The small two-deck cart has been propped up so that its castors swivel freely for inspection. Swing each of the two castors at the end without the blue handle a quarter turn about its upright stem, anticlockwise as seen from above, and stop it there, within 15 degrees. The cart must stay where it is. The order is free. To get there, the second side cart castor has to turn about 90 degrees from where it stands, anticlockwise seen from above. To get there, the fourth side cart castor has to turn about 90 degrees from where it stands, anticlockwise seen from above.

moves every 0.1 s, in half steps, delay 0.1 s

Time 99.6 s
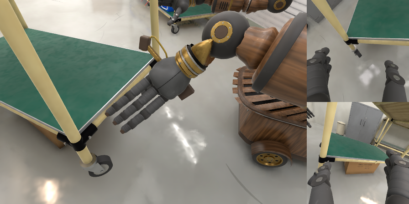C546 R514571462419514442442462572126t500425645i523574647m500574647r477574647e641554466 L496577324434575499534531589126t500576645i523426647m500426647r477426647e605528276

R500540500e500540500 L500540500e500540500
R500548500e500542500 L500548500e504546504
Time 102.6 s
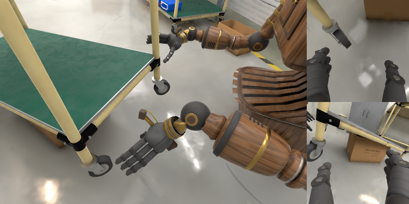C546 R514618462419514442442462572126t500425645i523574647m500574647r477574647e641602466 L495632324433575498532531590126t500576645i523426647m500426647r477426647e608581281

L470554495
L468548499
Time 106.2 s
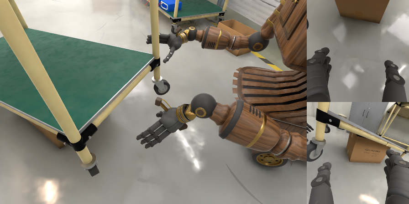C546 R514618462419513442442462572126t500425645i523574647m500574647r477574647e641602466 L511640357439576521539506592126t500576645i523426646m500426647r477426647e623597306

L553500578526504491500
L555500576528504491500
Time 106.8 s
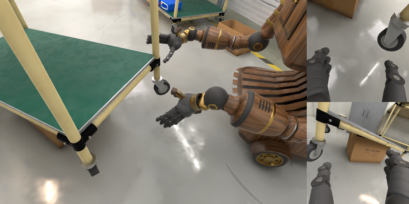C546 R514618462419513442442462572126t500425645i523574647m500574647r477574647e641602466 L530640382449573546542474587126t500576645i523426646m500426647r477426647e637599322

L521496523512502496500
L510498512
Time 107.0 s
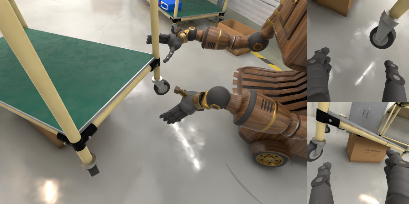C546 R514618462419513442442462572126t500425645i523574647m500574647r477574647e641602466 L533640385452571551543468585126t500576645i523426646m500426647r477426647e641599325

hold
hold
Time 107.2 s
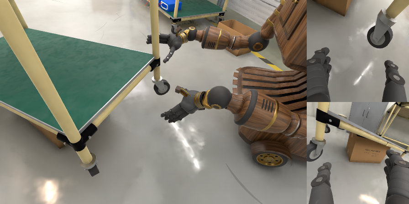C546 R514618462419513442442462572126t500425645i523574647m500574647r477574647e641602466 L534639386452571552542467584126t500576645i523426646m500426647r477426647e642599326

hold
R500498500 L500502500
R500492500
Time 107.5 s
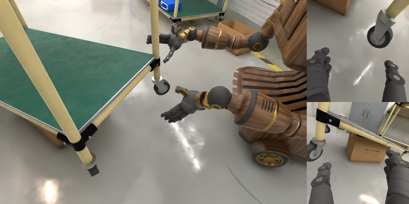C546 R514618462419513442442462572126t500425645i523574647m500574647r477574647e641602466 L534640386452571552542467584126t500576645i523426646m500426647r477426647e642599326

R500486500e500486500 Le498486498
R500480500e500474500 Le498474498
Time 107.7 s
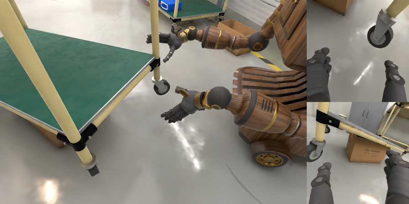C546 R514617462419513442442462572126t500425645i523574647m500574647r477574647e641602466 L534640386452571552542467584126t500576645i523426646m500426647r477426647e642599326

R500482500e500470498 Le498470500
Re498470498 Le498470500
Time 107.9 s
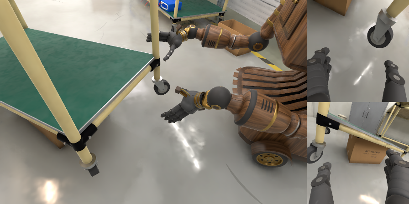C546 R514615462420513442442462572126t500425645i523574647m500574647r477574647e641602466 L534640386452570552542467584126t500576645i523426646m500426647r477426647e642599326

Re498470498 Le498470500
Re498470498 Le498470500
Re498470498 Le498470500
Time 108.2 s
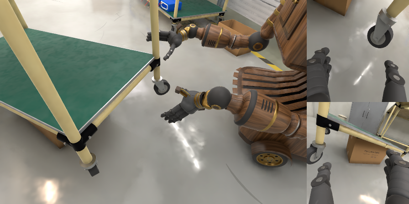C546 R514615462420513442442462572126t500425645i523574647m500574647r477574647e641602466 L534640386452571552542467584126t500576645i523426646m500426647r477426647e642599325

Re498470498 Le498470500
Re498470498 Le498470500
Re498470498 Le498470500
Re498470498 Le498470500
Re498470498 Le498470500
Re498470498 Le498470500
Re498470498 Le498470500
Re500482498 L500500500e498482500
Re498470498 Le498470500
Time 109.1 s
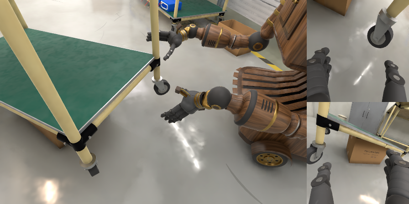C546 R514615463420514442442462572126t500425645i523574647m500574647r477574647e641602466 L534640386452571552542467584126t500576645i523426646m500426647r477426647e642599325

Re498480498 Le498480500
Re500490498 Le498490498
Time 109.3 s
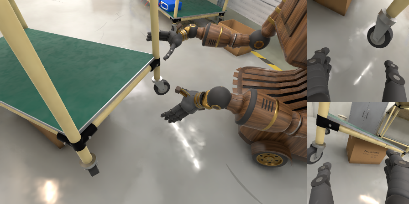C546 R514615462419513442442462572126t500425645i523574647m500574647r477574647e641599466 L534640386452571552542467584126t500576645i523426646m500426647r477426647e642596326

Re500488498 Le498488498
R500500500
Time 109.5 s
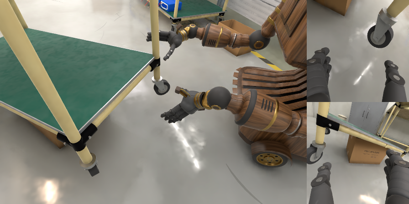C546 R514615462419513442442462572126t500425645i523574647m500574647r477574647e641600466 L534640386452571552542467584126t500576645i523426646m500426647r477426647e642597326

L500500500
R500498500
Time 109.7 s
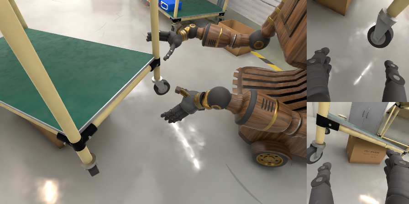C546 R514615463419514442442462572126t500425645i523574647m500574647r477574647e641600466 L534640386452571552542467584126t500576645i523426646m500426647r477426647e642597326

R500490500e500492500 L500492500e500492500
R500476500e500476500 L500476500e500476500
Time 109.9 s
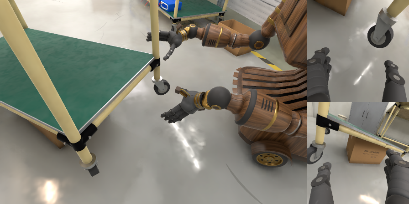C546 R514615462419513442442462572126t500425645i523574647m500574647r477574647e641600466 L534640386452571552542467584126t500576645i523426646m500426647r477426647e642597326

R500462500e500462500 L500462500e500462498
R500452500e500458500 L500452500e500458498
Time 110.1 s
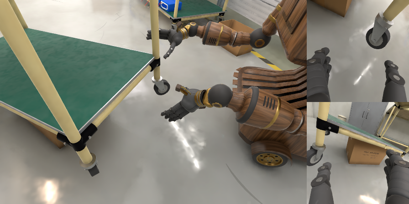C546 R514611462419513442442462572126t500425645i523574647m500574647r477574647e641597466 L534636386452571552542467584126t500576645i523426646m500426647r477426647e642594326

R500448500e502460502 L500446500e500460498
R502454500e502462500 L500454500e500462498
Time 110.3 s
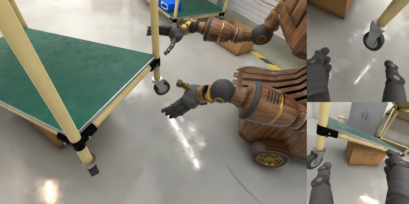C546 R514605462419513442442462572126t500425645i523574647m500574647r477574647e641593466 L534631386452571552542467584126t500576645i523426646m500426647r477426647e642590326

R502462500e500462500 L500462500e500462500
R500462500e500460500 L500462500e500460500
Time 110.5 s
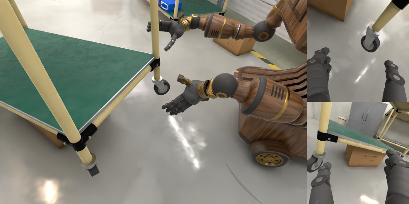C546 R514600462419514442442462572126t500425645i523574647m500574647r477574647e642588466 L534626386452571552542467584126t500576645i523426646m500426647r477426647e642585326

R500460500e498460500 L500460500e500460500
R500462500e498460500 L500462500e500460500
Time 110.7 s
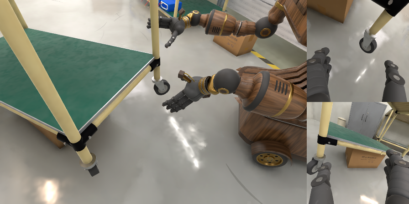C546 R514596463419514442442462572126t500425645i523574647m500574647r477574647e642584466 L534621386452571552542467584126t500576645i523426646m500426647r477426647e642581326

R500466500e498460500 L500466500e500460500
R500476500e498464500 L500476500e500464500
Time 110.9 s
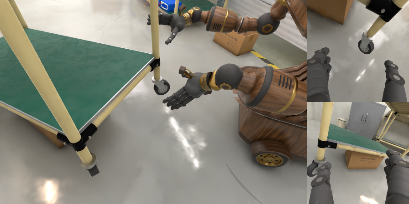C546 R514592463419514442442462572126t500425645i523574647m500574647r477574647e642579466 L534617386452571552542467584126t500576645i523426646m500426647r477426647e642576326

R500490500 L500490500
hold
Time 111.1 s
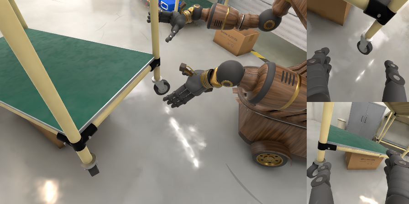C546 R514590463419514442442462572126t500425645i523574647m500574647r477574647e641575466 L534615386452571552542467584126t500576645i523426646m500426647r477426647e642572326

R500498500
hold
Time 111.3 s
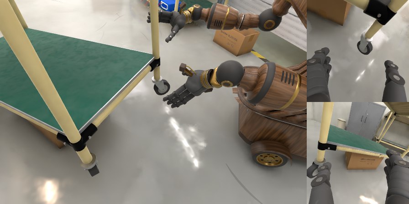C546 R514590463419514442442462572126t500425645i523574647m500574647r477574647e641575466 L534615386452571552542467584126t500576645i523426646m500426647r477426647e642572326

hold
L496510502502498498500
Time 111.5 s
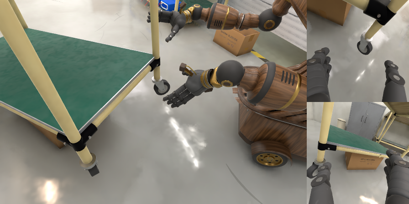C546 R514590463419513442442462572126t500425645i523574647m500574647r477574647e641575466 L534615386452571552542467584126t500576645i523426646m500426647r477426647e642572326

L490526506
L486542508504494496500
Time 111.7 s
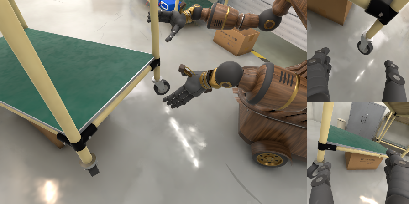C546 R514590463419513442442462572126t500425645i523574647m500574647r477574647e641575466 L533617387452571552541466584126t500576645i523426646m500426647r477426647e641572326

L484552509506490494500
L484556509506490494500
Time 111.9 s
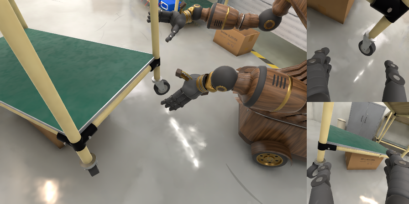C546 R514590463419514442442462572126t500425645i523574647m500574647r477574647e641575466 L531623388452571552538464585126t500576645i523426646m500426647r477426647e640573328

L484556509506490494500
L486554506508488492500
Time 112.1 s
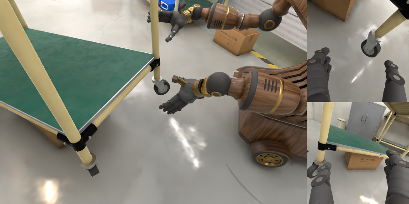C546 R514590463419514442442462572126t500425645i523574647m500574647r477574647e641575466 L529629389452571552534461585126t500576645i523426646m500426647r477426647e638574329

L488550506508488492500
L488548506506490492500
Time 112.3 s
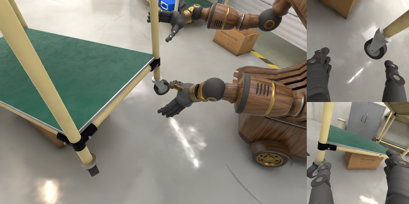C546 R514590463419514442442462572126t500425645i523574647m500574647r477574647e641575466 L528635389452570552529457585126t500576645i523426646m500426647r477426647e635574331

L488544508506490494500
L490540510506492494500
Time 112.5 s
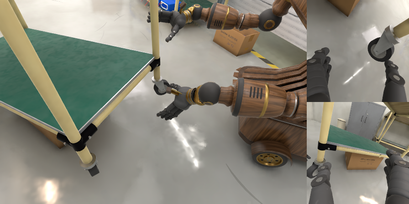C546 R514590463419514442442462572126t500425645i523574647m500574647r477574647e641575466 L526640390452571552524454585126t500576645i523426646m500426647r477426647e633575332

L490532514504492496500
L493524518504492498500
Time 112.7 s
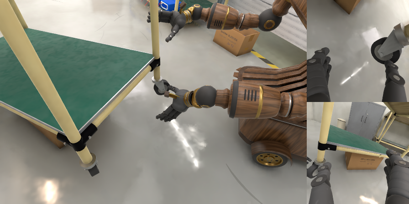C546 R514590463419514442442462572126t500425645i523574647m500574647r477574647e641575466 L525645392452571552521452585126t500576645i523426646m500426647r477426647e630576334

L499516524506490500500
L501512526506488502500
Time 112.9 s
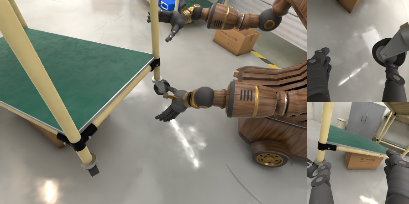C546 R514590463419514442442462572126t500425645i523574647m500574647r477574647e641575466 L525647394450570552518450585126t500576645i523426646m500426647r477426647e629576337

L499516530506488502500
L495518530506488502500
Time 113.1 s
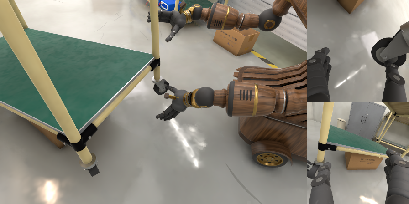C546 R514590463419513442442462572126t500425645i523574647m500574647r477574647e641575466 L525648397447568552514447584126t500576645i523426646m500426647r477426647e630576339

L493518526506486504500
L489518524506486504500
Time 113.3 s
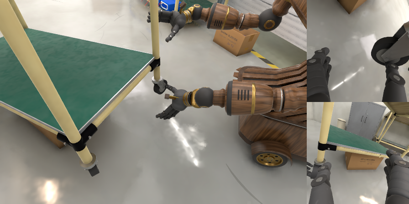C546 R514590463419514442442462572126t500425645i523574647m500574647r477574647e641575466 L524650400444565551511444582126t500576645i523426646m500426647r477426647e629576342

L487520522506486502500
L485520521506486502500t500498501
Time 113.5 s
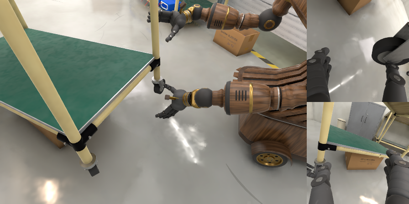C546 R514590463419513442442462572126t500425645i523574647m500574647r477574647e641575466 L523652401441563551509442581126t500577644i523426646m500426647r477426647e629576344

L483518517506484504500
L480516511506486504500t500496502
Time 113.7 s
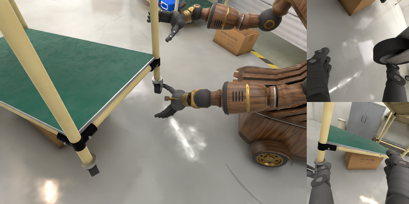C546 R514590463419514442442462572126t500425645i523574647m500574647r477574647e641575466 L521654404438560550504439579126t500579644i523426646m500426647r477426647e627576347

L478516507506486502500t500495502
L478512505506486502500t500494503
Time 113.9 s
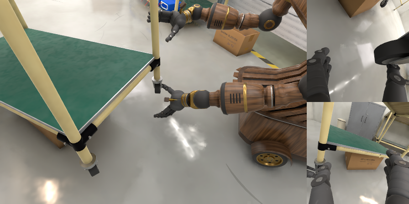C546 R514590463419513442442462572126t500425645i523574647m500574647r477574647e641575466 L520656405434558549502437578126t500580643i523426646m500426647r477426647e625576348

L480508503504488502500t500493503
L482504499504490500500t500493503
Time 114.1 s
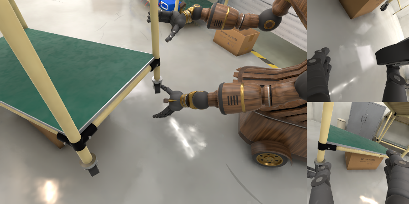C546 R514590463419514442442462572126t500425645i523574647m500574647r477574647e641575466 L518657406432556547500435576126t500578644i523426646m500426647r477426647e624576350

L486504498504492500500t500493503
L488502498
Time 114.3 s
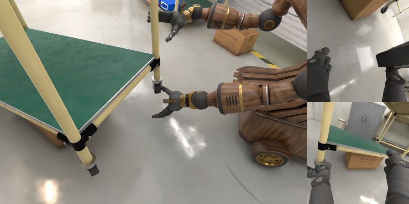C546 R514590463419514442442462572126t500425645i523574647m500574647r477574647e641575466 L517657406430555546498435576126t500576645i523426646m500426647r477426647e623576351

hold
hold
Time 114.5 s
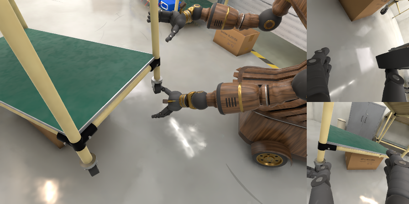C546 R514590463419514442442462572126t500425645i523574647m500574647r477574647e641575466 L517657406430555546498434575126t500575645i523426646m500426647r477426647e622576351

hold
L508498498500500496500t500496501
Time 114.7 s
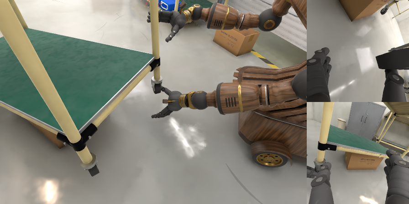C546 R514590463419513442442462572126t500425645i523574647m500574647r477574647e641575466 L517657406430555546498434575126t500575645i523426646m500426647r477426647e622576351

L522494495496504496500
L533492483496506496500
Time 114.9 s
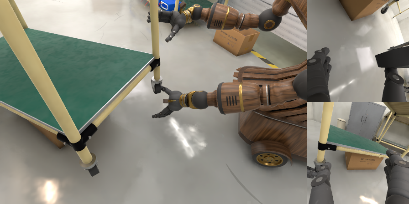C546 R514590463419514442442462572126t500425645i523574647m500574647r477574647e641575466 L518657406431556546498435576126t500573646i523426646m500426647r477426647e623576351

L539490469498504498500t500503499
L538490453
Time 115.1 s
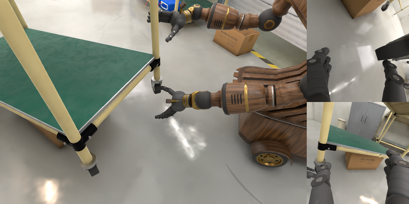C546 R514590463419513442442462572126t500425645i523574647m500574647r477574647e641575466 L522656403433557547499436577126t500571646i523426646m500426647r477426647e626576349

L534488439498502498500t500504498
L529488423496506492500
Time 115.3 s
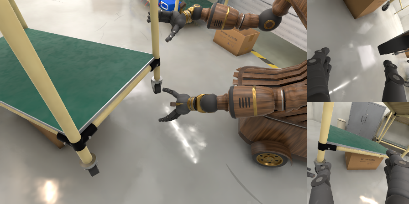C546 R514590463419513442442462572126t500425645i523574647m500574647r477574647e641575466 L526655397433558547499437577126t500574646i523426646m500426647r477426647e632575345

L529488415492508486500t500502499
L529488417489506484500t500501500
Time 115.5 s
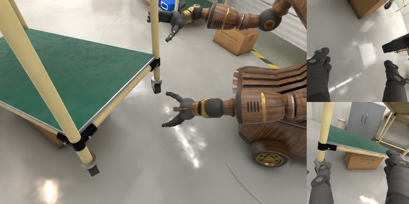C546 R514590463419513442442462572126t500425645i523574647m500574647r477574647e641575466 L529654391435560547499438578126t500575645i523426646m500426647r477426647e635575338

L528490427492502486500
L522492447494498492500
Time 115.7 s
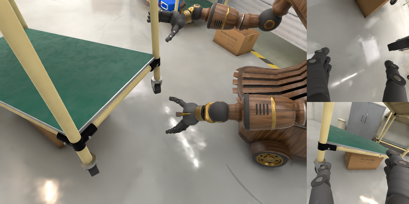C546 R514590463419513442442462572126t500425645i523574647m500574647r477574647e641575466 L533652379441567545497442581126t500576645i523426646m500426647r477426647e638573330

L513496466
L505498484
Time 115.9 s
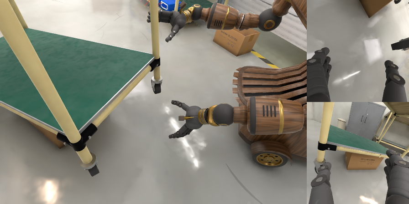C546 R514590463419513442442462572126t500425645i523574647m500574647r477574647e641575466 L535652374443569543494444583126t500576645i523426646m500426647r477426647e640572324

L502498496
hold
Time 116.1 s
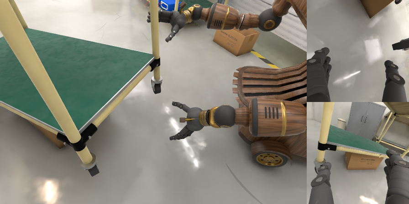C546 R514590463419513442442462572126t500425645i523574647m500574647r477574647e641575466 L536652373443569543494444583126t500576645i523426646m500426647r477426647e641571322

hold
hold
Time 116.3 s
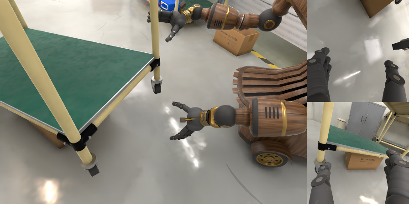C546 R514590463419513442442462572126t500425645i523574647m500574647r477574647e641575466 L536652373443569543494444583126t500576645i523426646m500426647r477426647e641571322

hold
hold
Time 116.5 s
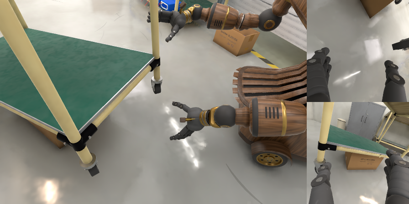C546 R514590463419513442442462572126t500425645i523574647m500574647r477574647e641575466 L536652373443569543494444583126t500576645i523426646m500426647r477426647e641571322

hold
hold
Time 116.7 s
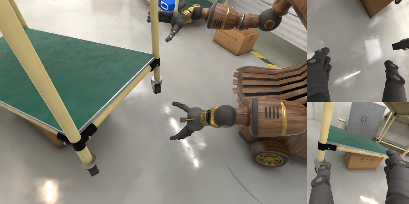C546 R514590463419514442442462572126t500425645i523574647m500574647r477574647e641575466 L536652373442569543494444583126t500576645i523426646m500426647r477426647e641571322

hold
